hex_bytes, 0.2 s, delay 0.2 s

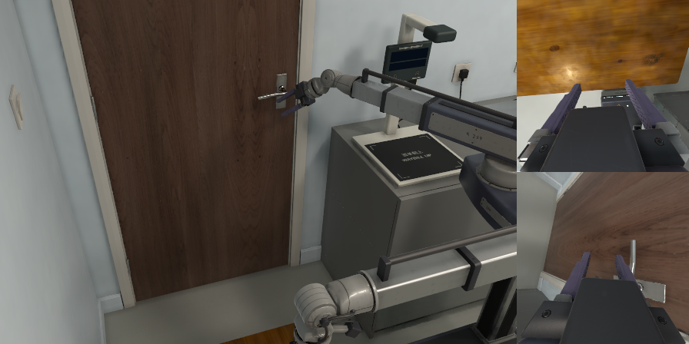R 87 834 1652, -69 64 35, -28 -68 68, 45. L 99 920 577, 0 100 0, -32 0 95, 80. Camera 1846, 0 56 83, 100 0 0

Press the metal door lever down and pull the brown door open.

7BA8DF93C8988748BC7328008047FF800800800000
